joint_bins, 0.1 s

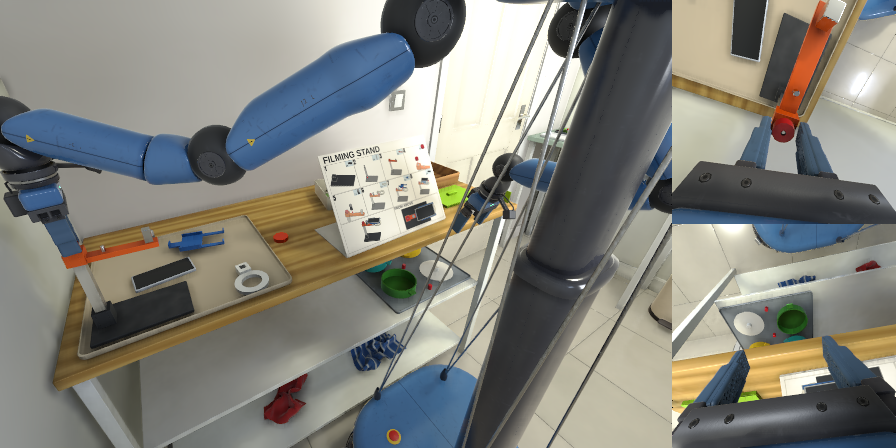R joints -6 -49 137 -2 -68 6, 226 -208 42, 35 0 -94, 0 100 0, 94. L joints 62 54 54 0 -108 38, 376 770 219, 0 0 -100, -99 -17 0, 34. Torso joints 780. Base. Camera -307 584 538, 75 -44 -50, -51 -86 -1

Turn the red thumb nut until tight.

128 128 128 128 128 128 255 128 127 131 127 127 167 91 128 128 128 128
